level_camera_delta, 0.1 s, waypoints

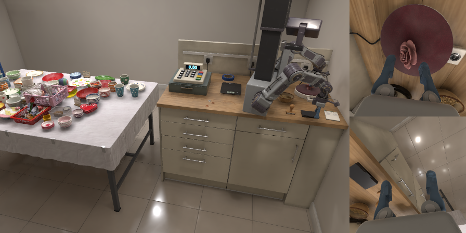R 885 813 1351, 0 100 0, -45 0 -89, 72. L 1091 830 1861, 5 95 31, -39 30 -87, 49. Base. Camera 1084, 0 52 85, 100 0 0

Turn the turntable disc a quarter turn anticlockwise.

R500500500 L485484476485500502460 B499500500
